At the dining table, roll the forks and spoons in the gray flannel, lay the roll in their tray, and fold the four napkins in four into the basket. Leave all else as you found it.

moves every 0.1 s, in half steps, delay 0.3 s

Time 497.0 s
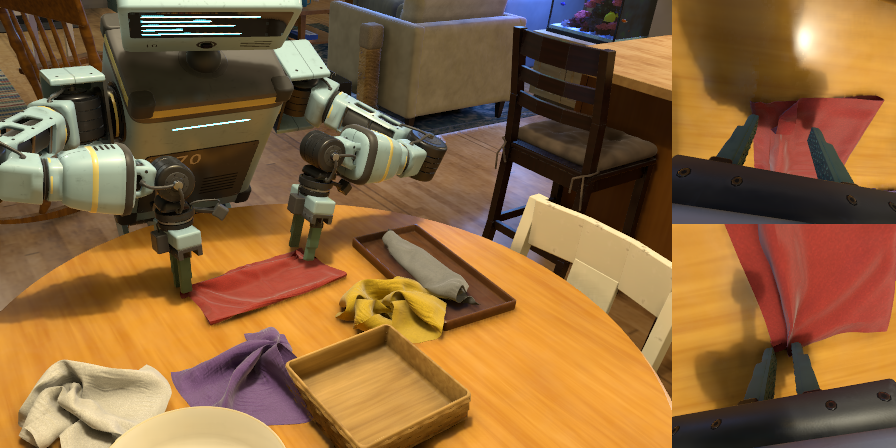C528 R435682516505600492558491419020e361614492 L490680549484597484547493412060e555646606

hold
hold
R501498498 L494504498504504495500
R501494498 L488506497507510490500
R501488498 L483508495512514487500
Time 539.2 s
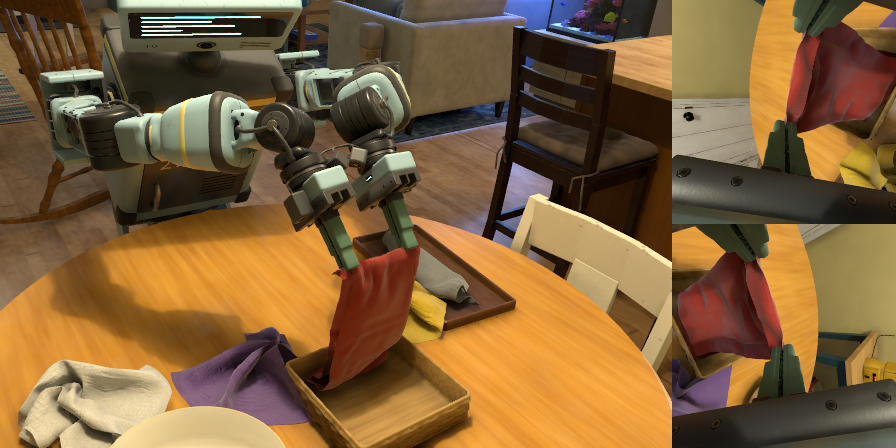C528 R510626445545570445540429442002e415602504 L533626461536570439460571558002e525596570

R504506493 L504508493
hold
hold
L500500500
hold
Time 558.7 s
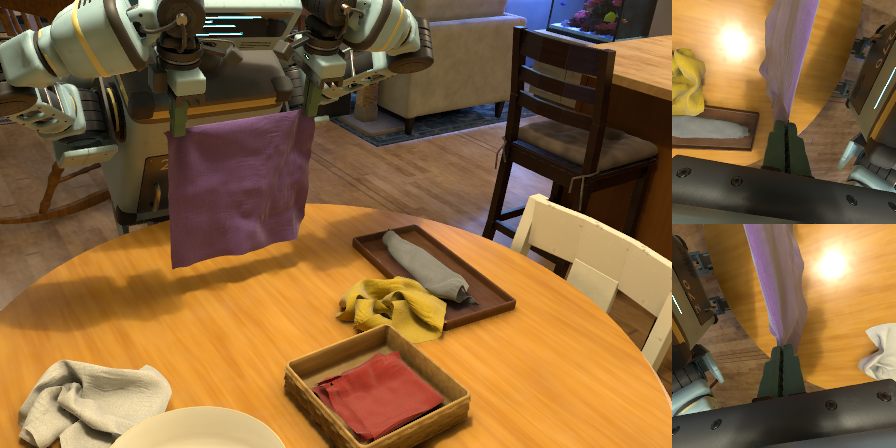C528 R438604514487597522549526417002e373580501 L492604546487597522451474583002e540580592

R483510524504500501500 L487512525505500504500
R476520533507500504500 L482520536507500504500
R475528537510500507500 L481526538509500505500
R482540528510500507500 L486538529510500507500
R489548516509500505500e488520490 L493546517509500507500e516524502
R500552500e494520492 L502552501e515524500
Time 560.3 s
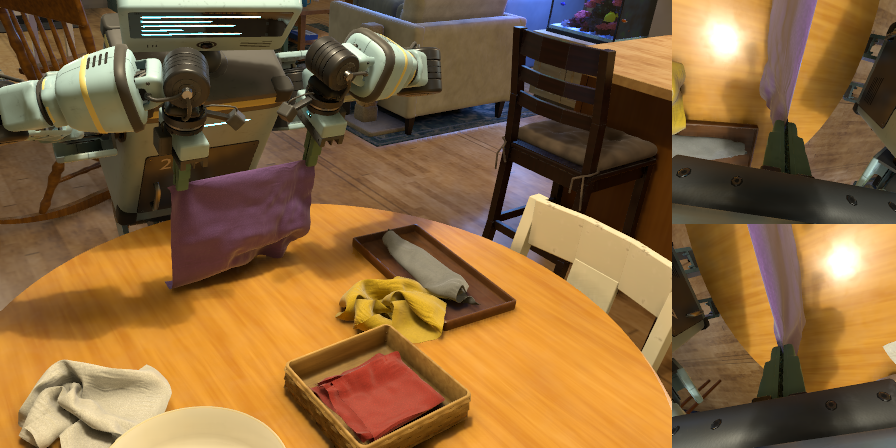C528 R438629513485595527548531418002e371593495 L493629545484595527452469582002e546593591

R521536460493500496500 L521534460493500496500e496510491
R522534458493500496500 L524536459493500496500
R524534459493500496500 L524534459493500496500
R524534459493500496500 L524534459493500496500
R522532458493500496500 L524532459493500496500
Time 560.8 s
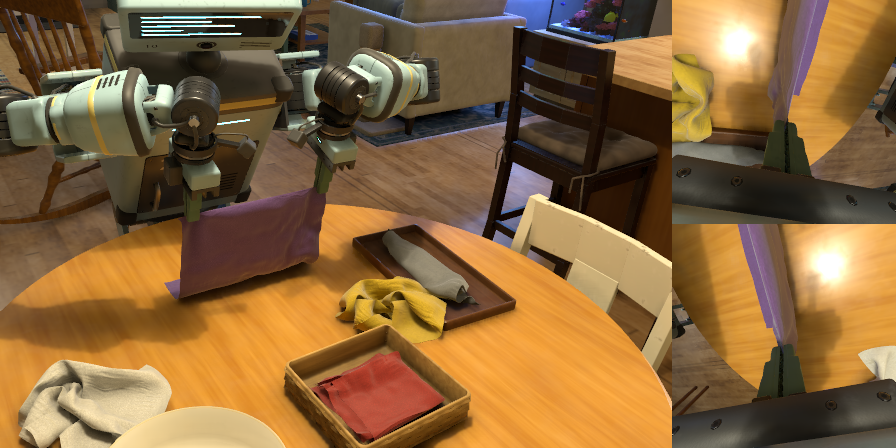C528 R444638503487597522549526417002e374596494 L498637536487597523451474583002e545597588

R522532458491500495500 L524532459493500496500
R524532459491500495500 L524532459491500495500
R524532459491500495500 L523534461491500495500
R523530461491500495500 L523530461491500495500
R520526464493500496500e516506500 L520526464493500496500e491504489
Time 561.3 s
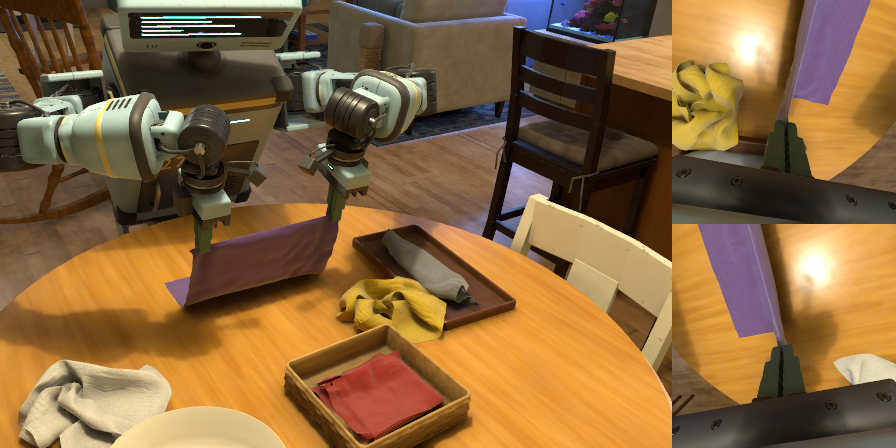C528 R451648491491598516550518415002e379601493 L506647524491598516450481585002e544602584

R517522469495500496500 L517522469495500496500
R513516477495500496500 L513516477495500496500
R509512484 L509512484
R505506491 L505506491496500499500
R503502497498500499500
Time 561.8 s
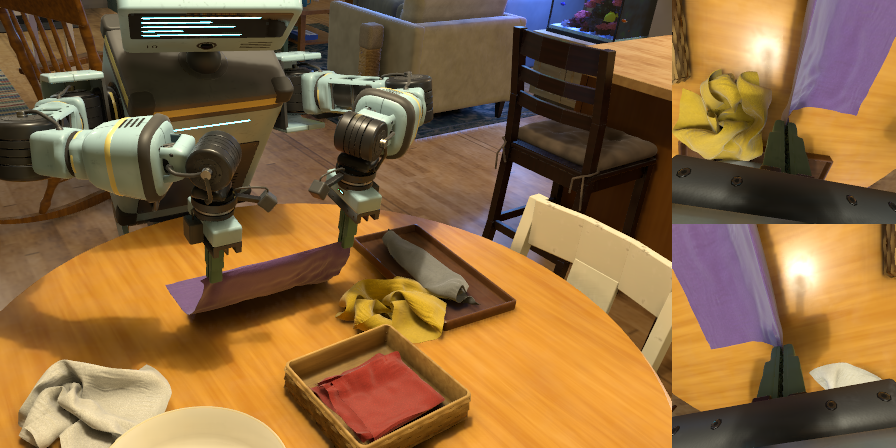C528 R456655481495599510550511414002e384604493 L511655514494599510450489586002e541605581

R500500500
hold
hold
R493500510 L495500509
R486500521498500499500 L489500518499500498500
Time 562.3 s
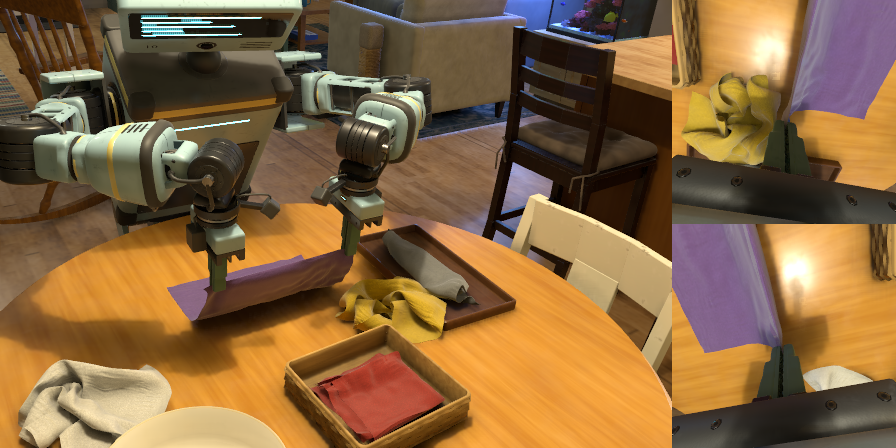C528 R458657479496600508550509414002e385605493 L513657511495600507450492586002e541606580

R481500530496500499500 L482500526
R476500533497500497500 L477498531497500497500
R475500537497500497500 L476500535
R475500539496500499500e466488501 L476502535496500499500
R475504539496502499500 L476506535496502499500
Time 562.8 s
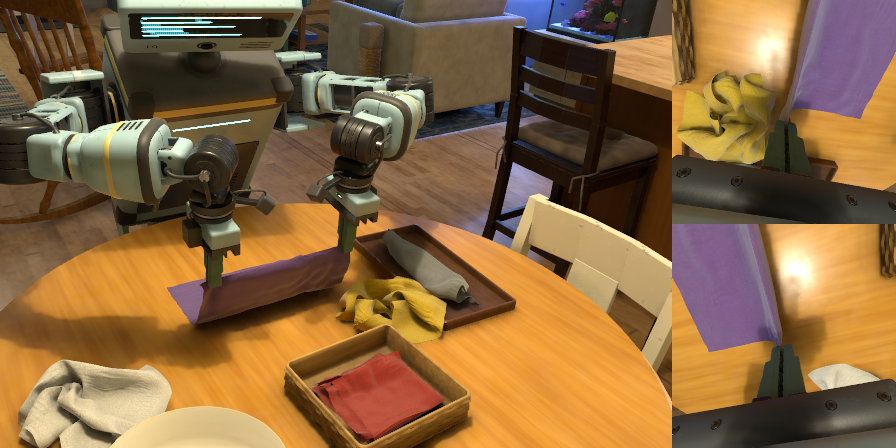C528 R455657483496600506550507414002e381605492 L510657515497600506449493586002e543605582

R475508537 L478508535
R475516537498500499500 L478514535498502499500
R476518535499500498500 L478518533497500497500e509496513
R478520535497502497500 L478520533497500497500
R476520533 L479520531
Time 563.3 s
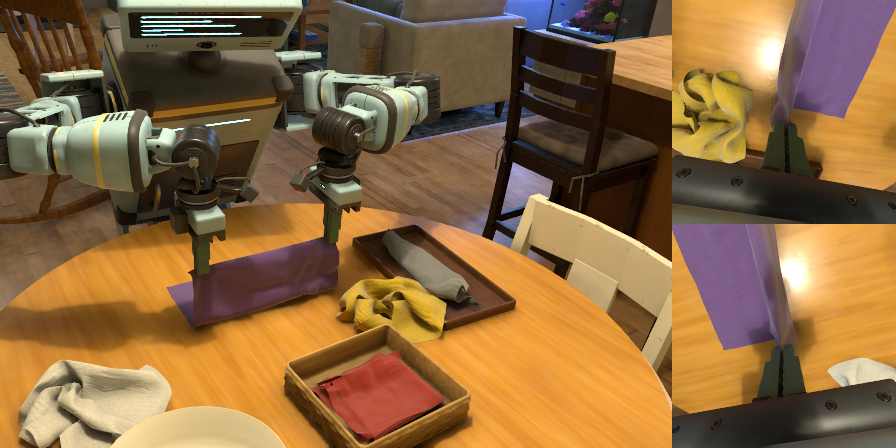C528 R449658493498600503550503413002e372604492 L504658524498600503450497587002e547605587

R478522533498500499500 L479524531498502499500
R479526531 L479524531
R479528531500502500500 L479526530500502500500
R479528530 L482530528
R482530528500502500500e489506501 L484532527
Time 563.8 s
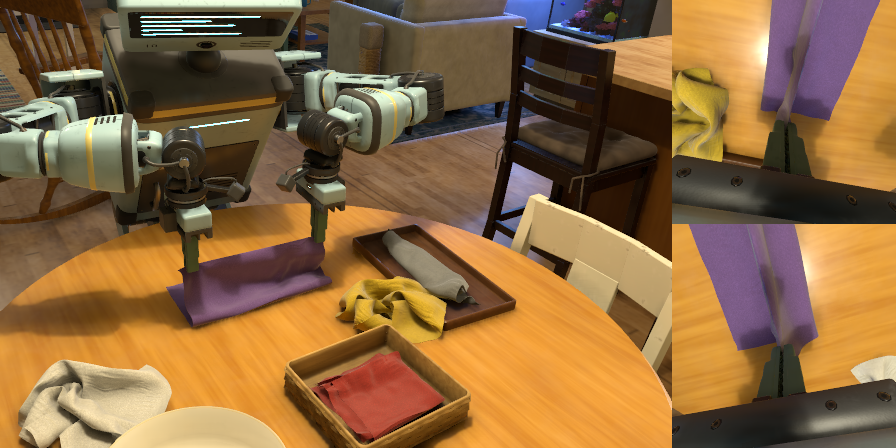C528 R443662501500600500549500413002e365606492 L498662532500600500450499587002e549606590

R485532525 L485530523500502500500
R488528520 L486528519
R489524516 L489526518
R490520512 L492520512
R493516510 L495514509
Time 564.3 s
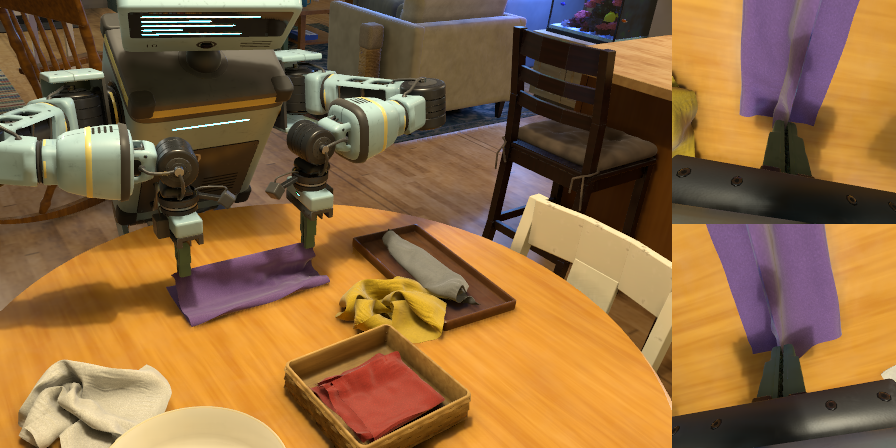C528 R437671510500600500548500412002e362609492 L493671540500600500452500588002e550610591

hold
hold
L500500500
hold
R501498498 L500498500
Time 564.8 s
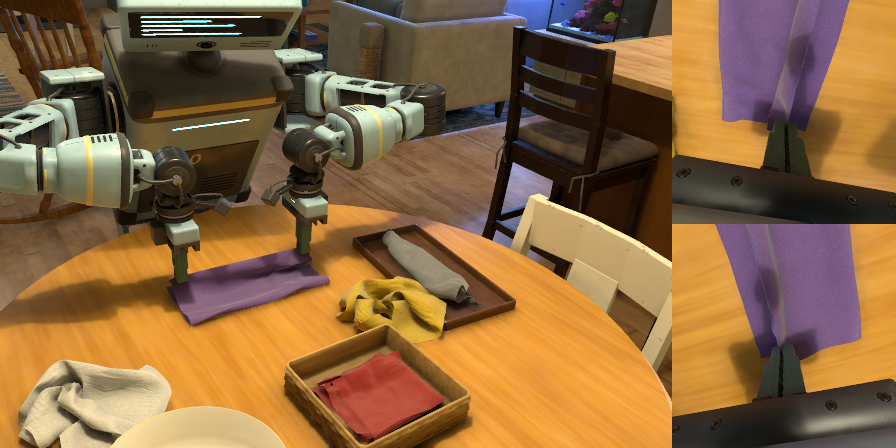C528 R435676513500600500548500412002e361611492 L491676543500600500452500588002e551612591

R504490495 L504490495
R507480490 L507480490e496480499
R509470482 L509470482e496476499
R513464477 L512464479
R514462473 L515466477
R516462471500502500500 L516466473
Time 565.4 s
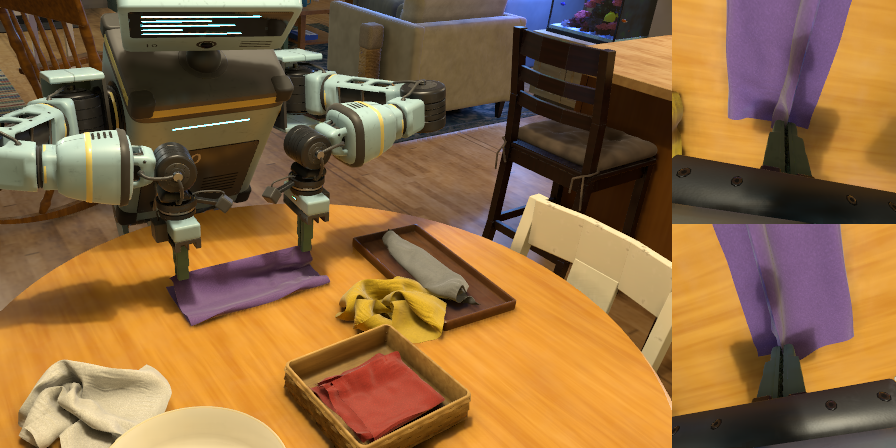C528 R436673511500600500548500412002e361610492 L492673541500600500452500588002e551611591

R516466471 L518468472
R517468469 L519470470
R520470466 L519472468
R520472464 L520472464
R520476464 L520476464
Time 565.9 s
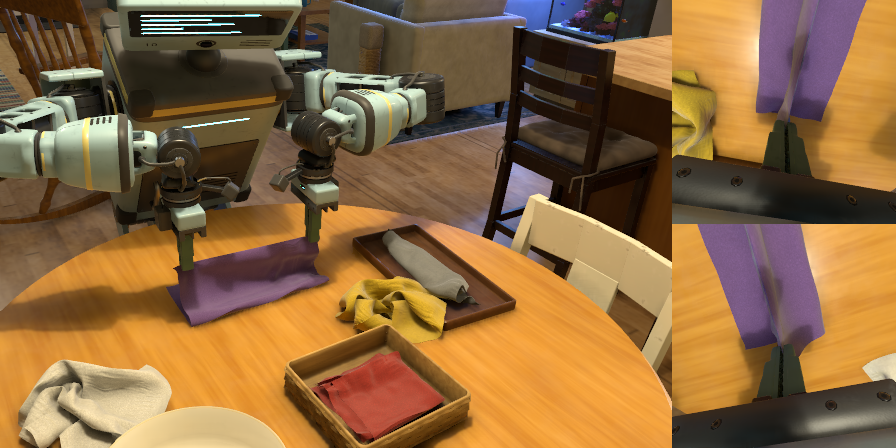C528 R440663504500600500547500412002e363606492 L496664535500600500452500588002e549606590

R521478462e518488501 L521478462
R521480462e520486502 L523480463e489490489
R521482462e522490502 L523482461e487486486
R523486461e525492501 L521486460
R522494458 L524492459
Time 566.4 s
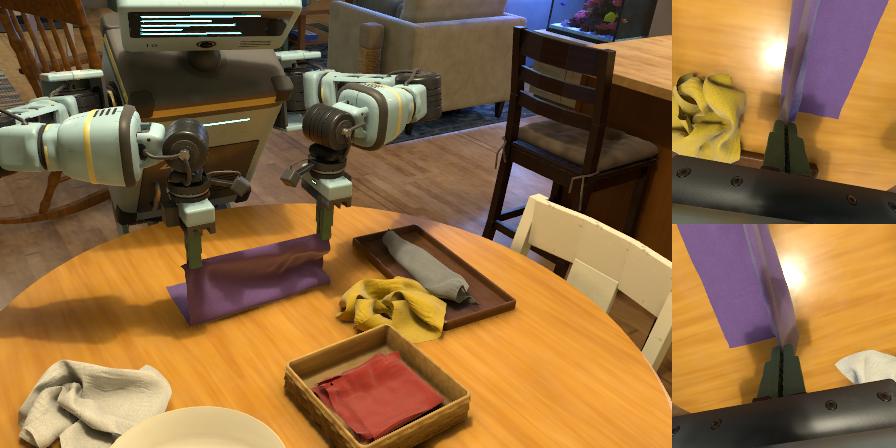C528 R445657495500600500547500412002e368603492 L501658526500600500452500588002e547604588

R523502461 L524502459
R521510462 L523514461
R520518466 L518524466
R513524475 L513530475
R504528493 L505532491
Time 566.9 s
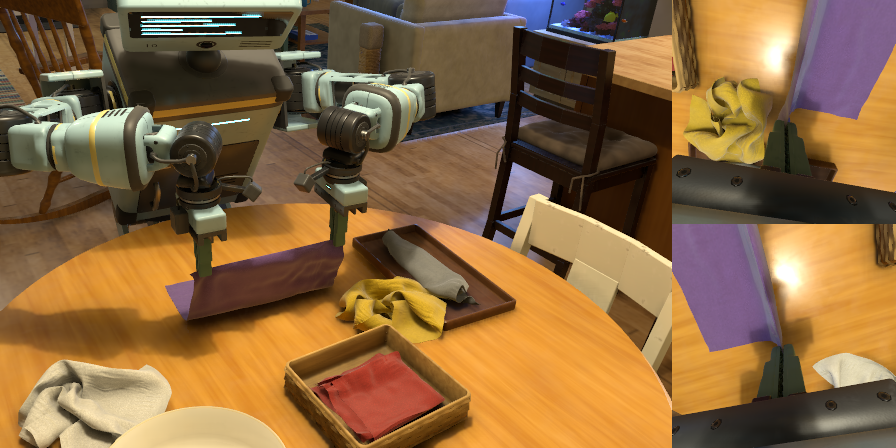C528 R452654484500600500547500412002e374602492 L508655514500600500452500588002e543603583

R496526505 L498528506
R492520512 L494522513
R493514510 L495514511
R496508507 L496508507
hold
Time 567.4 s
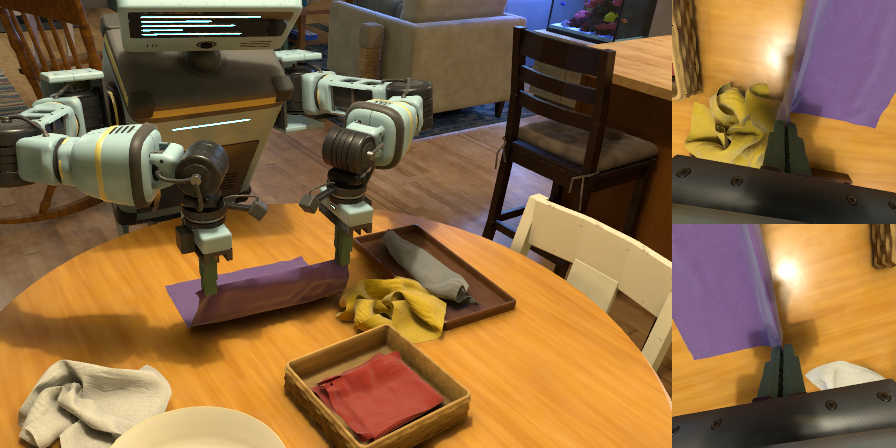C528 R454661481500600500547500412002e377606492 L510663511500600500452500588002e542607581

R500500500
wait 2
R493500510 L493500509500502500500
R488500521 L488500520
R481502530500502500500 L484500529500502500500
R478504535500504500500e475494501 L481500532500504500500e511492513
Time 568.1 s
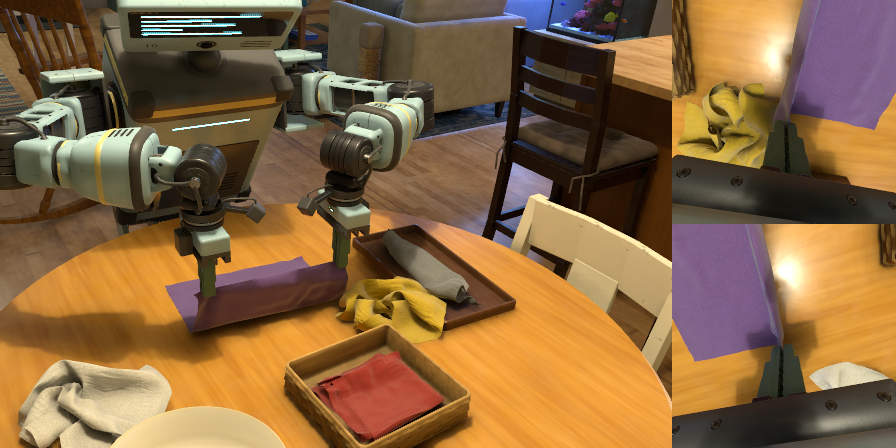C528 R453662482500600500547500412002e376607492 L509664512500600500452500588002e543608582

R477504539500504500500e477492502 L478502535500504500500
R477504539500504500500e475498501 L478502535500504500500
R477506539e475500501 L478504535
R475508539e477500502 L478506535
R477510539 L478508535
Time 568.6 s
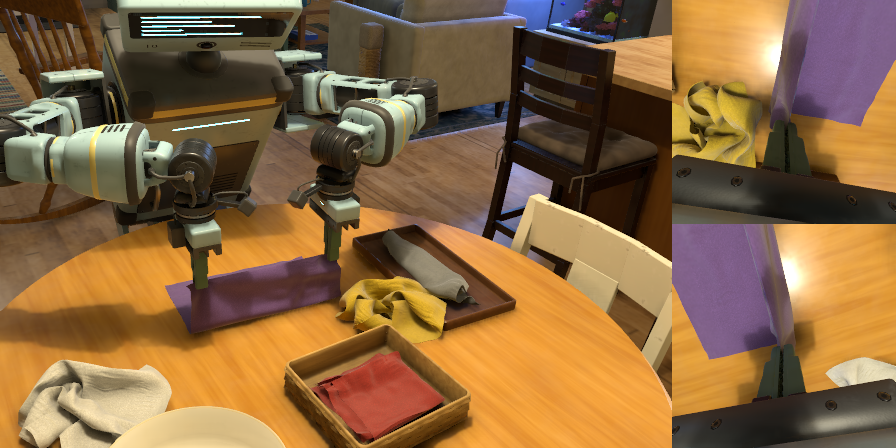C528 R448663490500600500545500411002e370606492 L504664520500600500455500589002e546607585

R477512539 L478512535
R477514537 L480514536
R478516535 L480514534
R480520536 L480516534
R480524536 L481520532
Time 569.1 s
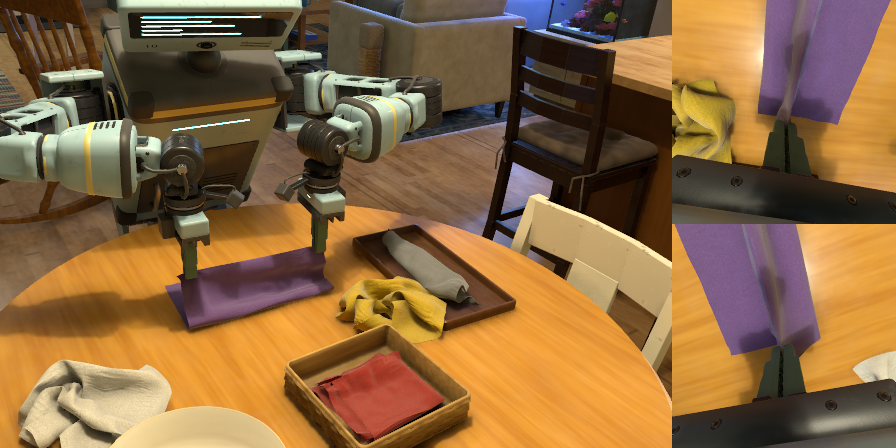C528 R442665501500600500544499410002e365606492 L498666529500600500456501590002e548608588

R481526532 L483522531
R484528529e494506500 L484526529e501502502
R487526523 L487526523e503506503
R488524520 L489522518e502512501
R491520516 L492518514e502510501
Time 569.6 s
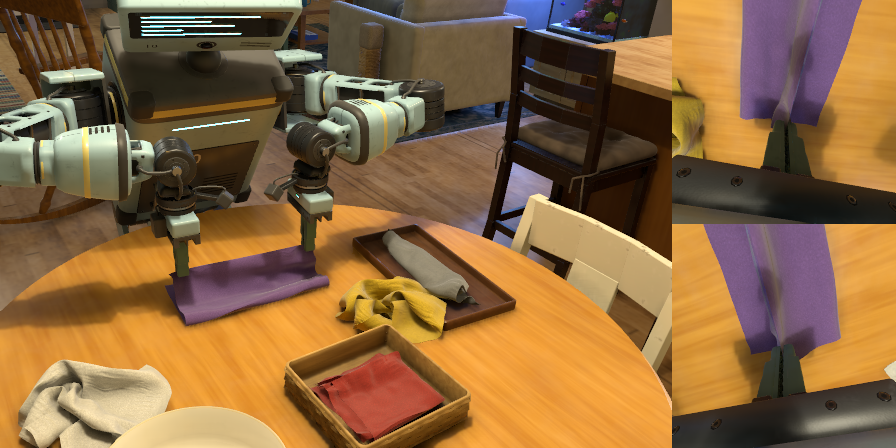C528 R436671510500600500544500410002e361609492 L493671538500600500456500590002e550610590

R495514511 L495512509
R496508505 L499506504
hold
L500500500
hold
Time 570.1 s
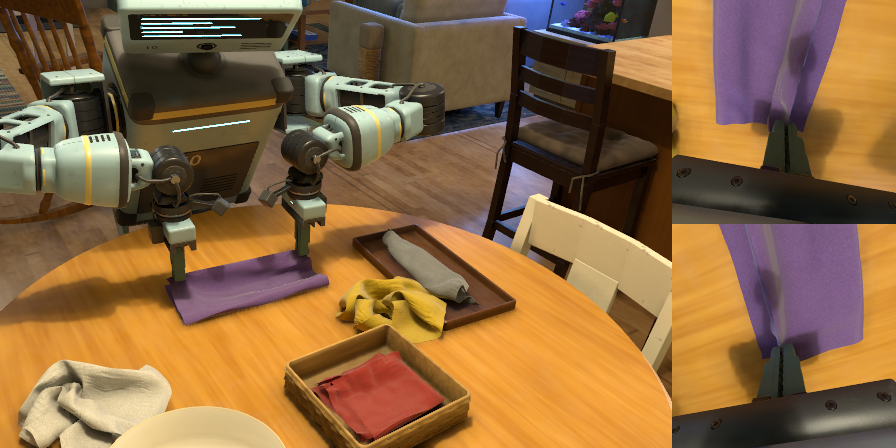C528 R434676515500600500544500410002e360611492 L490676542500600500456500590002e550612590

hold
R497502503 L497504503498500499500
R496506507 L496508507495500496500
R495512509 L495512509491500493500
R495516509 L496516507490500493500
R497518503 L499518502491500495500
R500518500 L502516499494500498500
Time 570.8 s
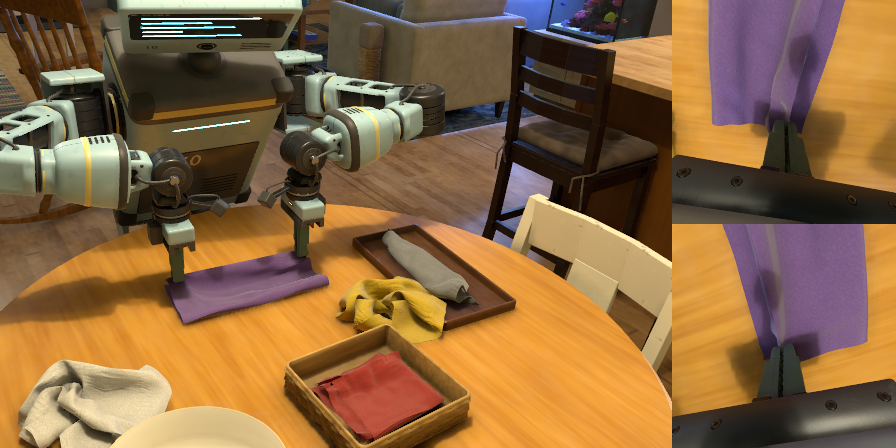C528 R433677516500600500545500410002e360612492 L490677543501600498456502590002e550612590

R501514498 L503512497496500499500
R501510498 L501510496
R501504498
L501502498
hold
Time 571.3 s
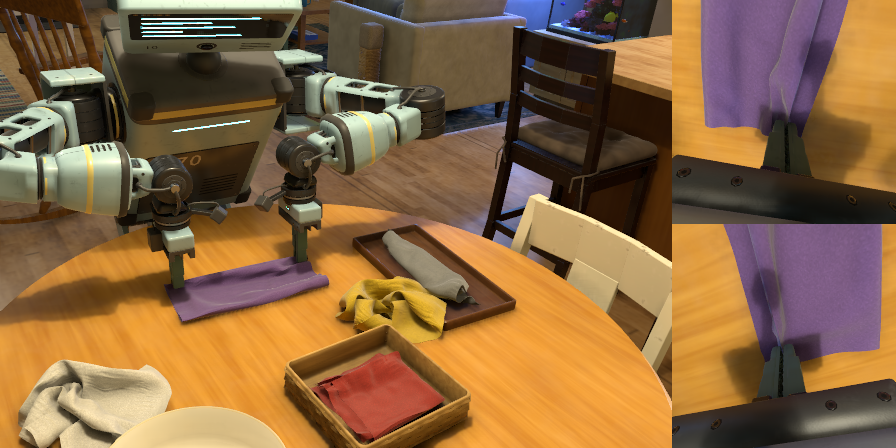C528 R432682517500600500545500410002e360614492 L490681544505600491456510589002e551614590

hold
R500500500500500500524 L500500500500500500524
hold
hold
hold
hold
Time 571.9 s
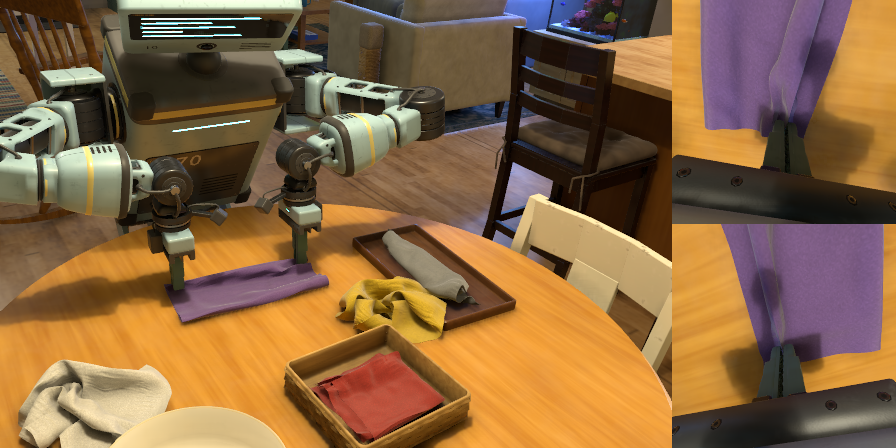C528 R432682517500600500545500410005e360615492 L490682543505599491456510589005e550614590

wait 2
R496496505 L496496505504500501500
R495490509500502500500 L495490511509502505500
R498478508500506500500e498480501 L496478507511506505500
R503468505500510500500 L499468504507510504500
R505462504500510500500 L501462502505510504500
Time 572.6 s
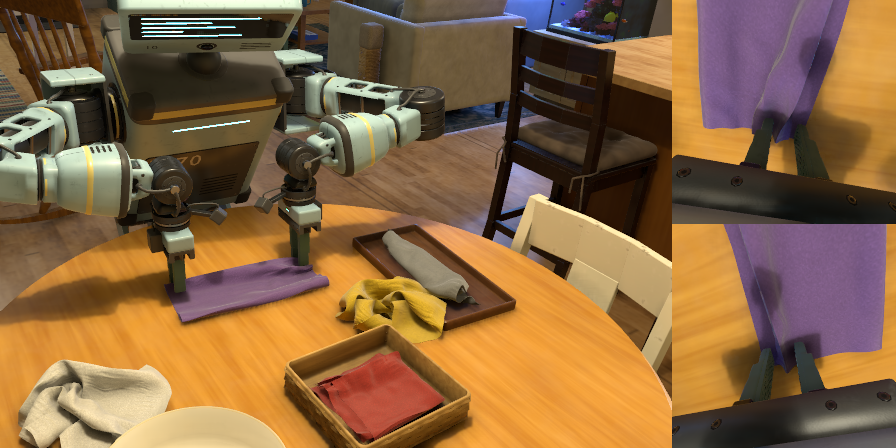C528 R432682517500600500545500410026e360615492 L489682544504600492456509589026e550614590

R505464504500508500500 L504464501504508501500
R506468502500506500500 L502466499502506501500
R506474502500506500500 L500472500502506501500
R504478501 L500480500502504501500
R504484501500502500500 L501486498502502501500
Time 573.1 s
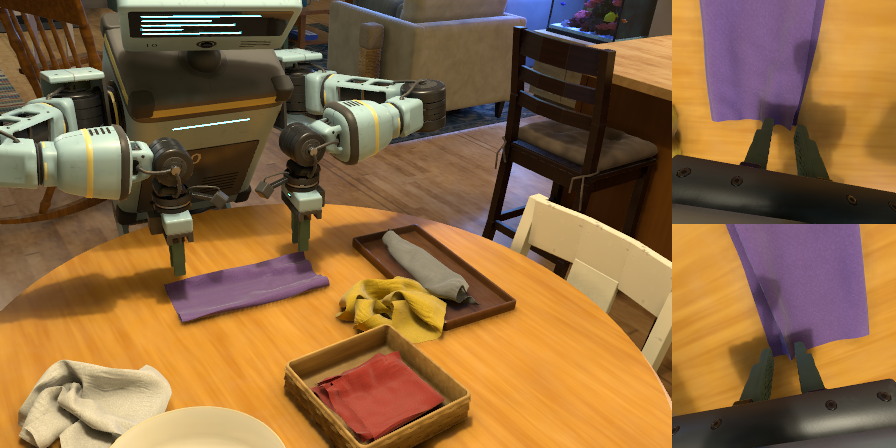C528 R433673518501600500537499407026e360610492 L489673545501600499463502593026e551610591

R501492502 L500492500
hold
R500500500
hold
R502500501500502500503 L502500499500502500503
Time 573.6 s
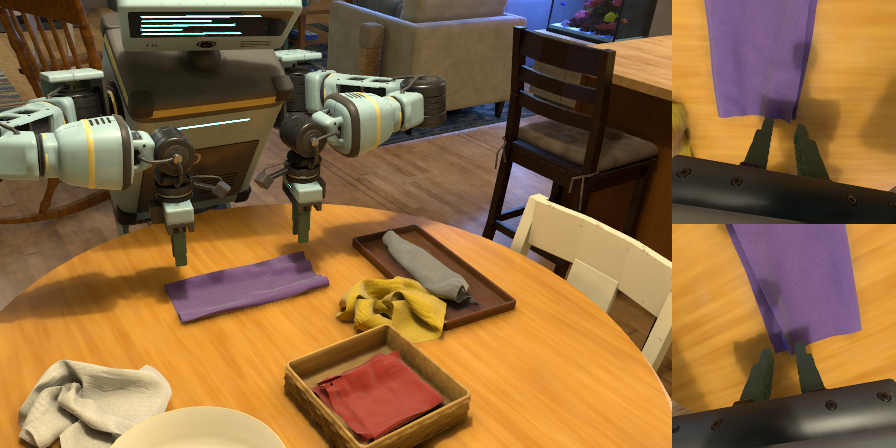C528 R434669519500600500535500406026e361607492 L489669545500600500465500594026e551608591

R511496505500510500500 L504496493500510500500
R521494512500518500500 L506492487500516500500
R533492517500524500500 L509490484501524502500
R540490520499530498500 L510490480501530502500e497492497
R544490523499534498500e549482501 L510492478502532501500e496494499
R542490522501534498500 L510492480500532500500
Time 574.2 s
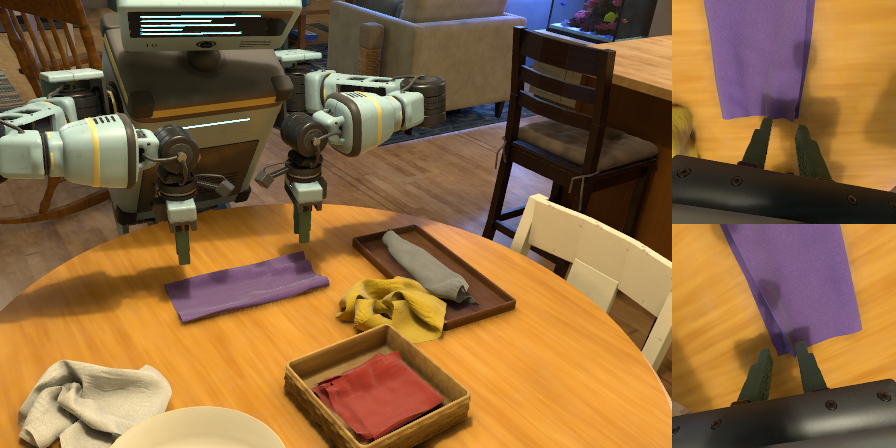C528 R436668520500600500529500404029e364607492 L490668544500600500471500596029e550608591

R542492520500532500500 L509494482499532502500
R542496520499532498500 L510496480502530501500
R544496521499534498500 L510496480502530501500
R542496520499534498500 L507496481499532502500
R542498520499534498500 L507498483499532502500
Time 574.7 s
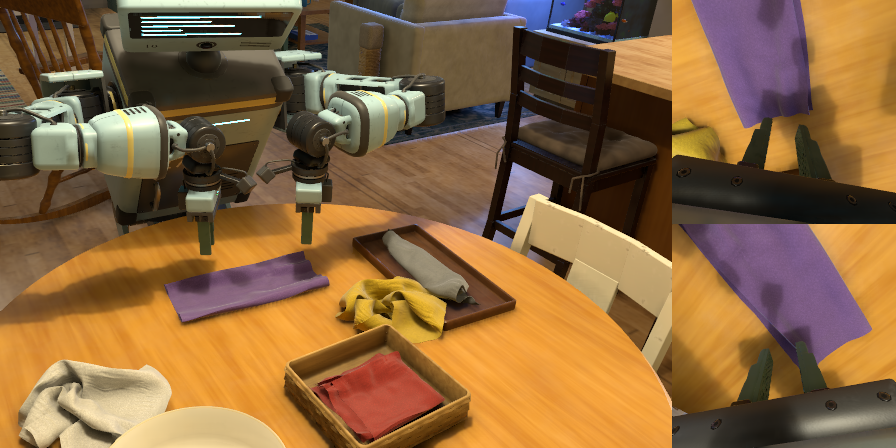C528 R447666526501600499499499400029e377603492 L493666538499600501499499600029e550608590

R545500519501532498500e549490512 L509500484500532500500
R543500518501532498500 L509500484500532500500
R543500518501532498500 L507500483499532502500
R542504520501532498500 L507504483501534502500e494500492
R545506519501532498500 L507506483500534500500
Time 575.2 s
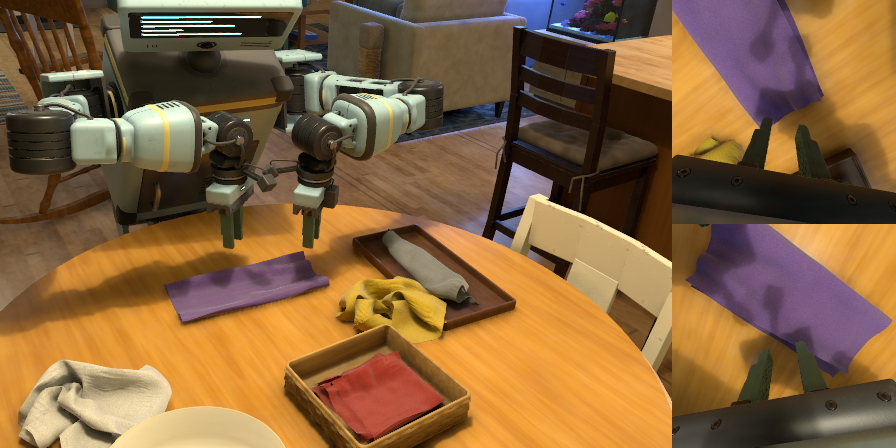C528 R457665531502600497471498404029e391601495 L495665534498600502525498597029e549609588

R545508517499532498500 L506508485500534500500
R545510517499532498500 L506510485499532502500
R543512516501532498500 L506512485499532502500
R543514516501530498500e542500520 L506514485499534502500
R543516516501530498500 L504516487499534502500
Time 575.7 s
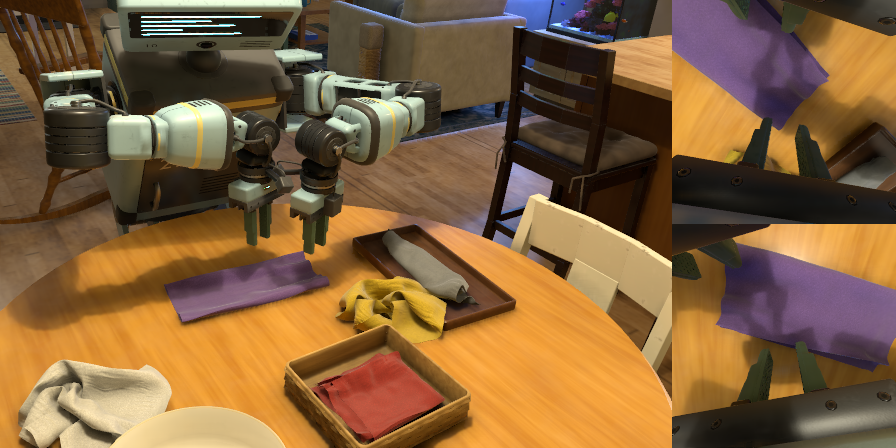C528 R470666536502600496442498419029e403601499 L497666529498600504557498582029e547610586

R544516514501530498500 L505516489499532502500
R538514513501526498500 L503514488499528502500
R530514511501522498500 L503512490500522500500
R524510509501518498500 L502510494500518500500
R517508505501512498500 L501508496500512500500
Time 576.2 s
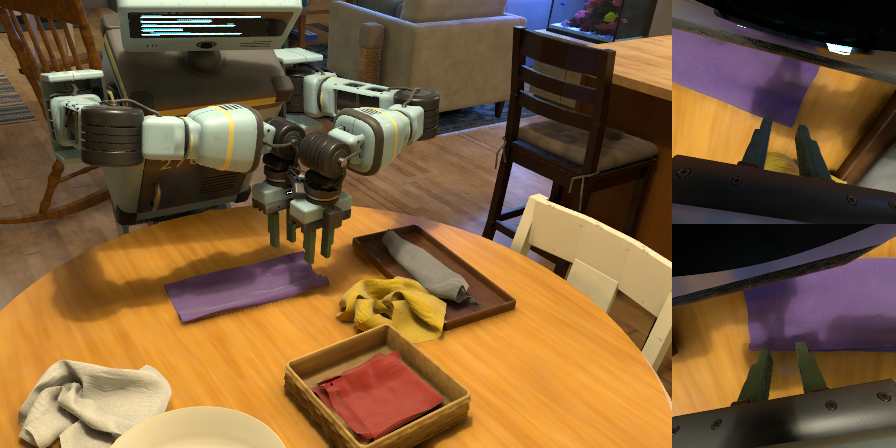C528 R482670541502600496421499439029e415602504 L499670526497600504579499561029e546614585

R510504503498506499500 L501504496499506502500
L501502498
R500500500500500500500
R500500500
hold
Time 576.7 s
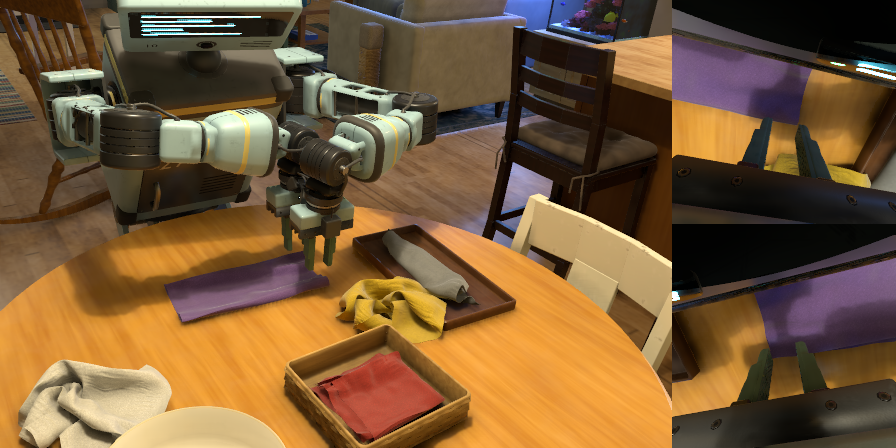C528 R488672543502600495413500451029e420604507 L499672524497600505587500549029e546615584

R499508502 L498508499
R499518502500502500500 L498518499500502500500e500500500
R499526502 L498526499
R501530502 L496530499500502500500
R501532502500502500500 L496532499
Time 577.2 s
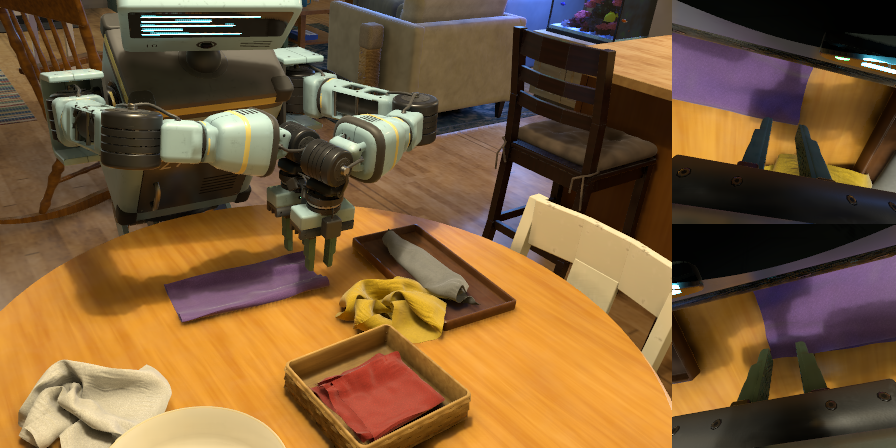C528 R488673543502600495413500451029e420604507 L499673524497600505587501549029e546616584

R500532500e504510501 L500532500
R500528500 L500528500
R500522500501500498497 L500522500498500499497
R500518500 L500518500500502500509
R501514498500500500500 L499520502
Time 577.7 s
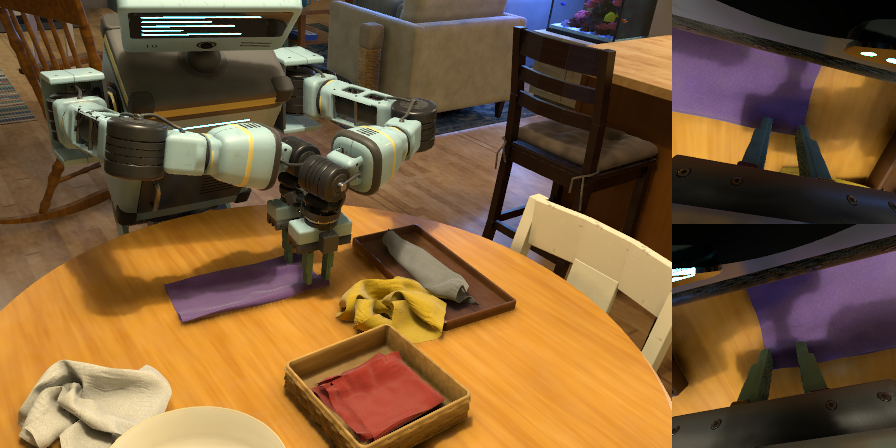C528 R488681543502600495412500453029e422608507 L498681524497600505588500548029e545619583

L500508500500500500500
hold
hold
R501512498500500500503
hold
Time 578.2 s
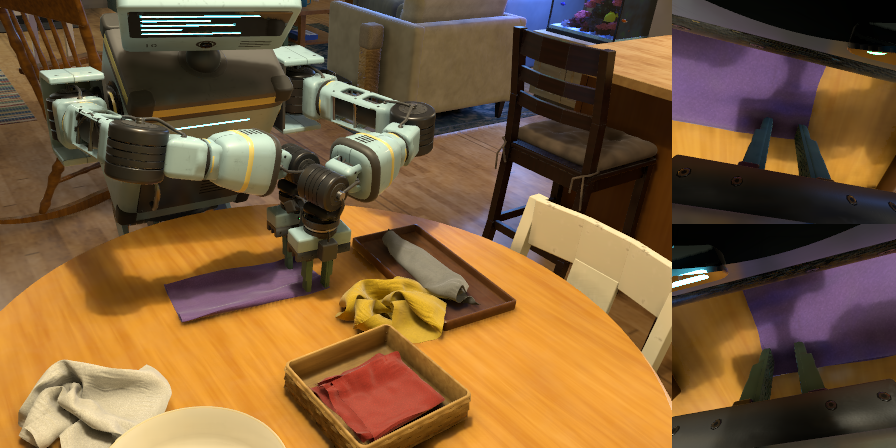C528 R488684543503600495412500453026e422610507 L498684524498600505588500547028e545621583

hold
R499512498500500500495 L502506501500500500495
hold
R499512498500500500495 L500506500499500502495
R500512500500500500495 L500506500501500502495
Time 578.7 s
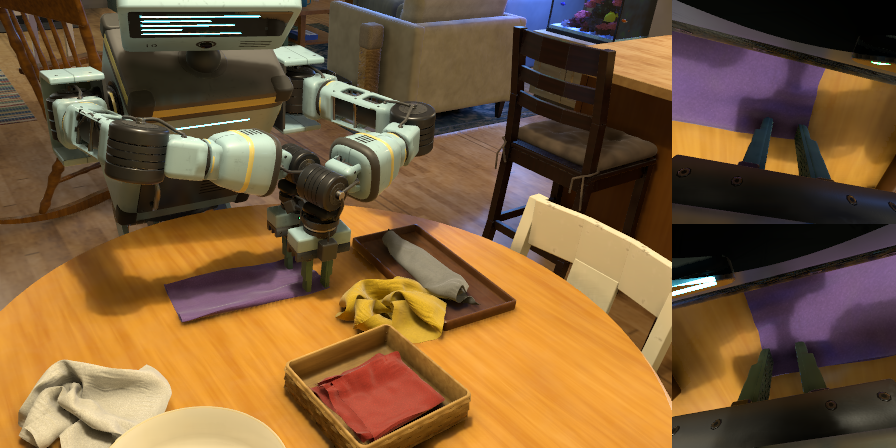C528 R488684543502600496412500453028e422610507 L498684524498600504588500547028e545621583

L500506500502500501495
R500512500500500500495 L501506498500500500495
L501506498500500500495
R501512498500500500495 L500506500499500502496
L500506500499500502497
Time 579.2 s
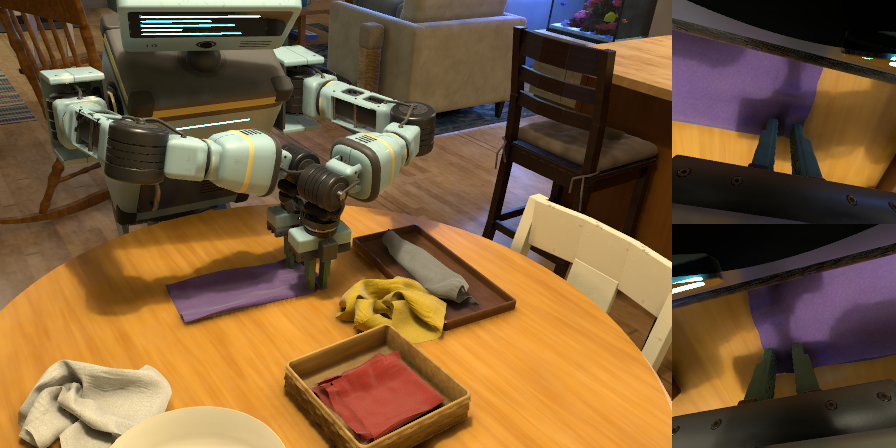C528 R488684543502600496412500453020e422610507 L498684524498600505588500547017e545621583

R498512499500500500496 L500506500500500500497
hold
R500512500500500500497 L500506500502500501497
hold
hold
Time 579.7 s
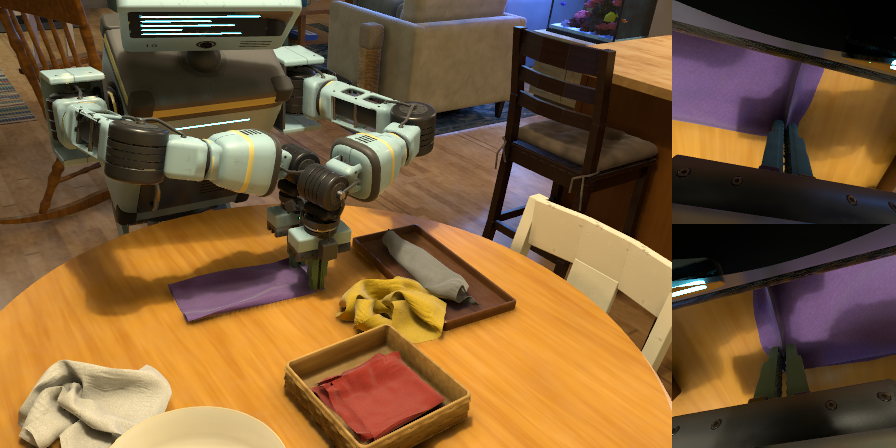C528 R488684543503600496412500453007e422610507 L498684524497600504588500547004e545621583

hold
R498512499500498500497
L500506500500500500504
hold
R501512498499500502504
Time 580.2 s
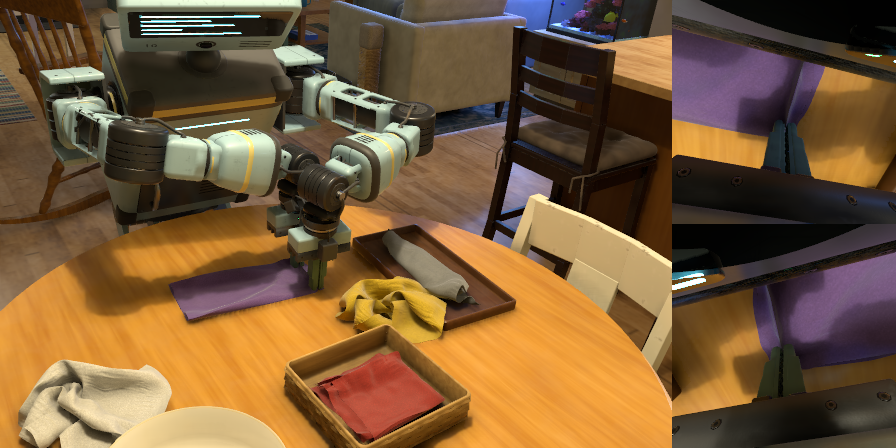C528 R488684543503600496412500453002e422610507 L498684524498600505588500547002e545621583

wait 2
R499504498
R501498498
R504496493
R509494490
R509496490
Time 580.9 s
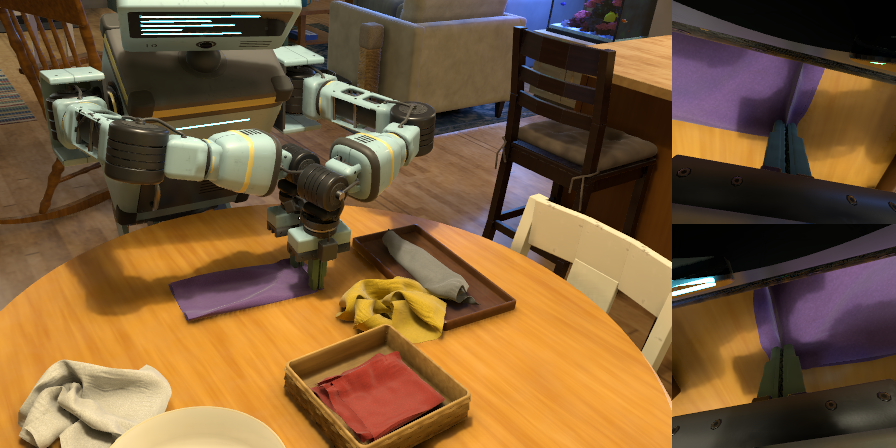C528 R488684543502600496412500452002e422610507 L498684524498600504588500547002e545621583

R507498491
hold
hold
hold
R503500497500500500526
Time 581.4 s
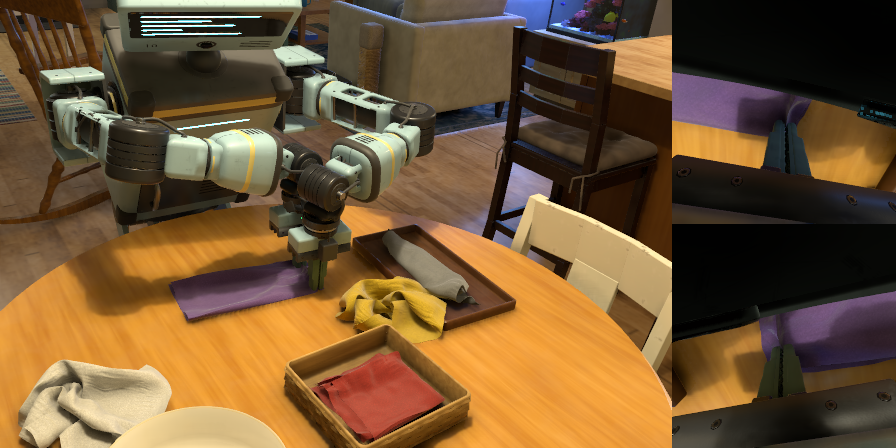C528 R489683542503600495412500452002e422610507 L498684524497600505588500547002e545621583

hold
hold
R501500498
hold
hold
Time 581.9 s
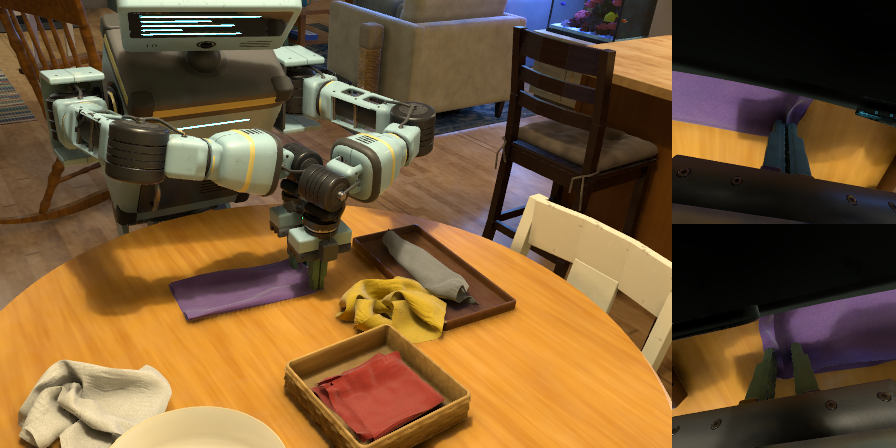C528 R490683541503600495412500452026e422609507 L498684524497600505588500547002e545621583

R501492498
R500482500
R495476503
R492478508
R490486514
R489494518
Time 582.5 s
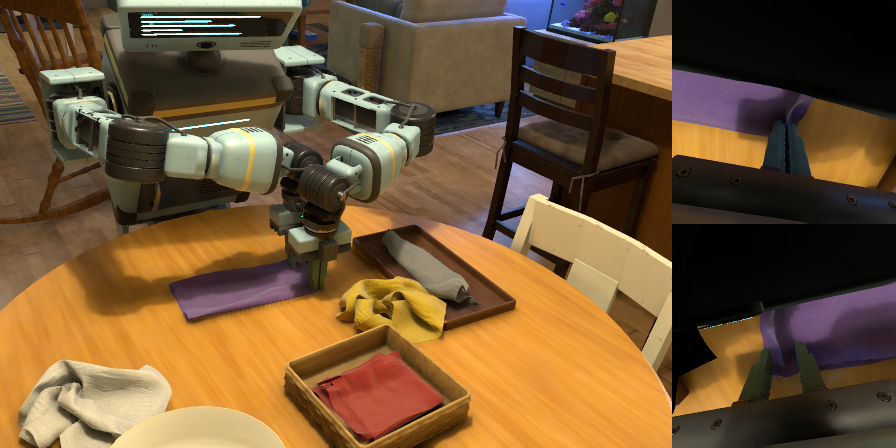C528 R490681541503600495412500452028e422609507 L498684524497600505588500548002e545621583

R489498516e501490502
R493500510
hold
R499500502
hold
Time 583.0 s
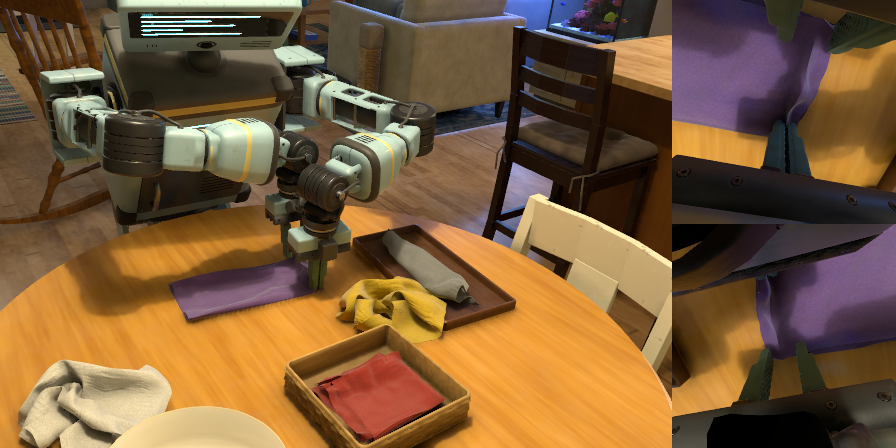C528 R487678545503600495412500452028e421606507 L498684524498600504588500547002e545621583

hold
R499504502498500499500
R498508506495500496500
R497512510493500494500
R497516510491500493500
R499520504491500495500
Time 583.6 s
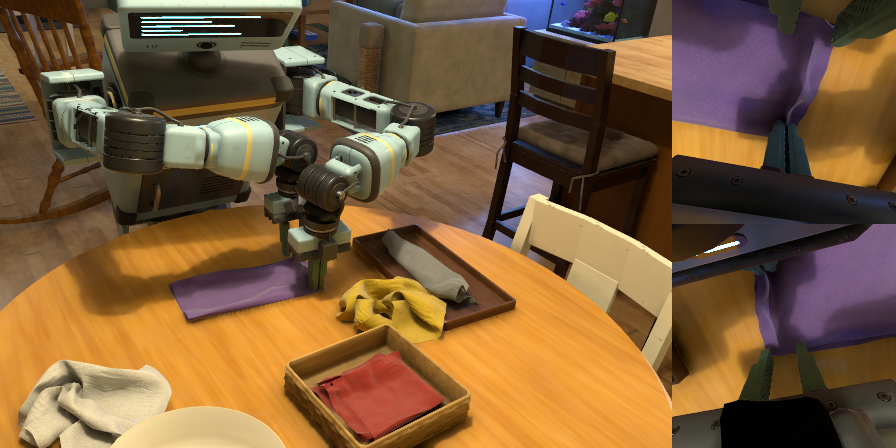C528 R486678546503600494412500452028e421606507 L498684524498600504588500547002e545621583

R500520500493500496500
R501518498
R501516496498500499500
R504512495
R504510495
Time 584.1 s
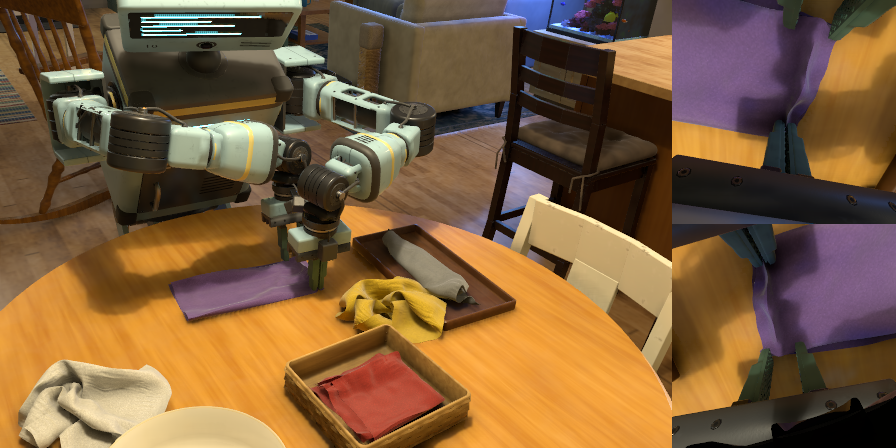C528 R486682547508599487412501452028e423606509 L498684524498600504588500547002e545621583

hold
hold
hold
R501510496500500500495
hold
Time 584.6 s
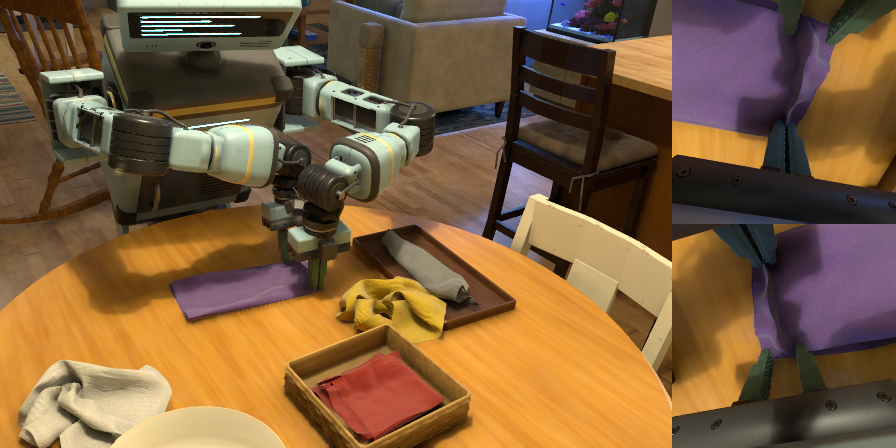C528 R486684547508599486412500452028e423607509 L498684524498600504588500547002e545621583

R501510498500500500495
hold
R501510498500500500495
hold
R501510498500500500495
hold
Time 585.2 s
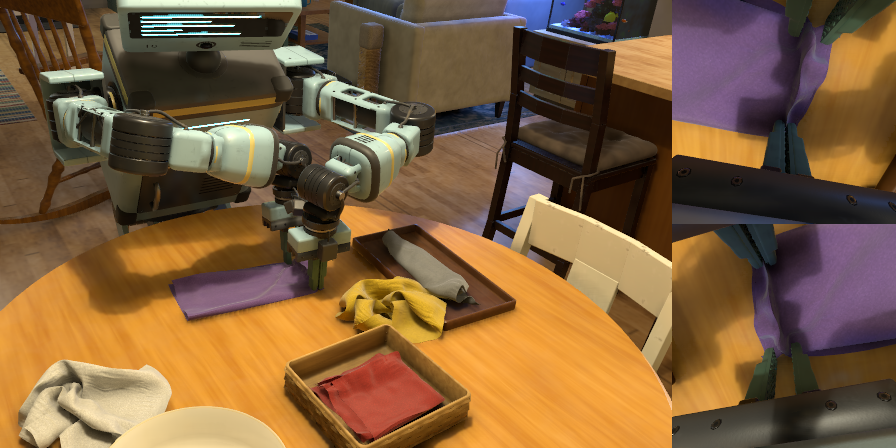C528 R486684547508599486412500452019e423607509 L498684524498600504588500547002e545621583

R501510498500500500497
hold
R499510498500500500497
hold
hold
